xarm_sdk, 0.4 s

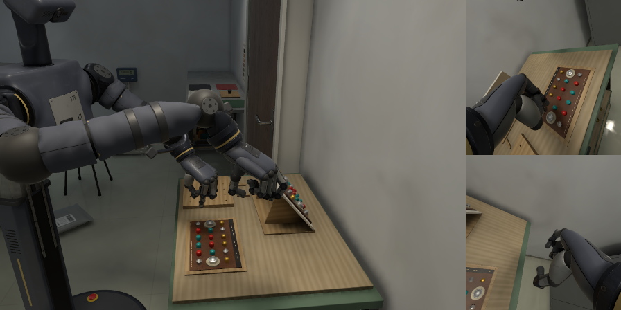R 701 -220 254, 0 0 -100, 100 0 0, 28, tips 16 17 107, 16 77 108, 6 43 74, -10 40 66, -21 39 59. L 523 -35 115, 6 -3 -100, -94 34 -6, 0, tips 21 -44 80, 18 -46 124, 6 -44 75, -10 -40 66, -22 -39 60. Base. Camera 782 -856 625, -19 90 -39, 98 21 1
right.set_servo_cartesian([700.9, -220.3, 254.0, -179.8, 0.1, 90.2])
right.set_gripper_position(249)
right.move_thumb(15.9, 16.9, 106.8)
right.move_index(16.0, 76.7, 107.8)
right.move_middle(6.4, 43.3, 74.1)
right.move_ring(-9.9, 39.9, 65.9)
right.move_little(-21.1, 38.7, 59.2)
left.set_servo_cartesian([522.8, -35.3, 114.8, -176.4, -0.4, -109.9])
left.set_gripper_position(0)
left.move_thumb(21.0, -44.0, 80.2)
left.move_index(17.7, -45.9, 123.9)
left.move_middle(5.8, -43.7, 74.7)
left.move_ring(-9.9, -40.0, 65.8)
left.move_little(-22.2, -38.5, 59.8)
base.move(0.0, 0.0, 0.0)

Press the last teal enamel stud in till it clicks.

right.set_servo_cartesian([700.9, -220.4, 253.6, -179.8, 0.1, 90.2])
right.set_gripper_position(251)
right.move_thumb(15.9, 16.6, 106.0)
right.move_index(16.0, 77.0, 107.8)
right.move_middle(6.4, 43.3, 74.2)
right.move_ring(-9.9, 39.9, 66.1)
right.move_little(-20.7, 39.0, 58.3)
left.set_servo_cartesian([525.9, -14.6, 144.1, -179.9, 0.1, -107.2])
left.move_thumb(20.5, -44.3, 80.6)
left.move_index(17.3, -46.7, 124.3)
left.move_middle(5.8, -43.7, 74.6)
left.move_ring(-9.9, -40.0, 65.7)
left.move_little(-21.7, -38.7, 60.0)
